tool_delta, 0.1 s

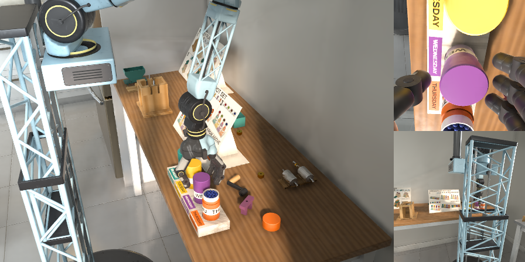R -13 843 1143, 3 100 2, 93 -4 37, 80, tips 0 -49 176, 30 49 178, 0 55 178, -30 48 177. Base. Camera 969, -1 50 87, 100 3 0

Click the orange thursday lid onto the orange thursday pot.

R500501494500500500499t500499500i500499501m500498500r500499501 B500500500
